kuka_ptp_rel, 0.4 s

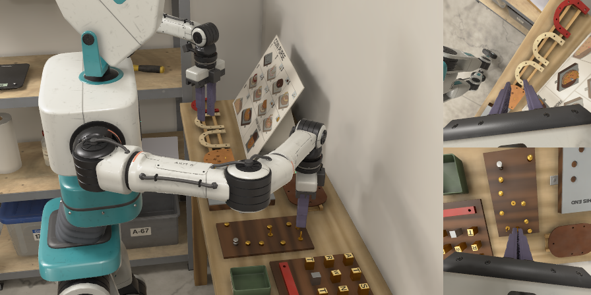R joints 93 31 -99 83 -87 83 -111, 528 -166 45, 0 0 -100, 31 95 0, 3. L joints 109 70 -100 123 100 -93 3, 366 297 126, 0 0 -100, 77 63 0, 34. Torso joints 386. Base. Camera 102 -1215 957, 17 83 -53, 98 -20 0

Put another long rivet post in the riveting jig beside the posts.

R: PTP_REL {A1 2.94, A2 -1.47, A3 1.83, A4 8.83, A5 1.61, A6 2.76, A7 10.20}
R: GRIP(0.0)
